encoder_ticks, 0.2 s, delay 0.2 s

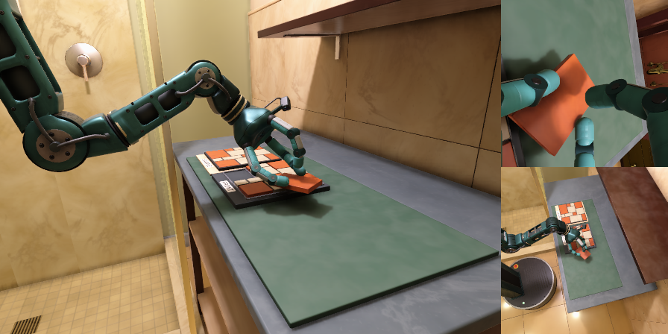R joints 5 7 109 -7 -72 105, 529 -154 87, 33 -74 -59, -68 -61 40, 35, tips 0 -33 152, 9 5 145, -29 17 153. Torso joints 687. Base. Camera 212 -599 271, 43 85 -31, 89 -46 -5
2100,2128,3288,1966,1233,3238,35,0,-33,152,9,5,145,-29,17,153,687,0,0,2048

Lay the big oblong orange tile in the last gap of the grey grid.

1873,2183,3206,1705,1142,3594,20,0,-15,146,9,5,145,-6,3,143,687,0,0,2048
